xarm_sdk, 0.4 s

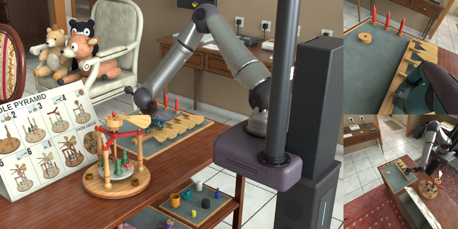R 600 -1 52, 34 2 -94, 5 -100 0, 0, tips 15 37 125, 16 54 126, 7 44 65, -10 41 58, -22 41 53. Base. Camera -508 1060 790, 62 -67 -40, -73 -68 1
arm.set_servo_cartesian([600.0, -1.1, 51.7, -180.0, -19.7, 3.1])
arm.set_gripper_position(0)
arm.move_thumb(15.3, 37.3, 124.6)
arm.move_index(16.2, 53.9, 126.1)
arm.move_middle(6.7, 44.2, 65.1)
arm.move_ring(-9.8, 41.3, 58.0)
arm.move_little(-21.6, 40.7, 52.9)
base.move(0.0, 0.0, 0.0)

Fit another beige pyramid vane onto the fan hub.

arm.set_servo_cartesian([580.7, 33.6, 101.1, -177.8, -15.4, 14.3])
arm.set_gripper_position(4)
arm.move_thumb(16.1, 44.9, 122.3)
arm.move_index(18.3, 44.7, 123.4)
arm.move_middle(6.6, 45.0, 63.9)
arm.move_ring(-9.8, 41.2, 57.8)
arm.move_little(-21.2, 40.4, 53.2)
base.move(-0.1, -0.2, 0.0)
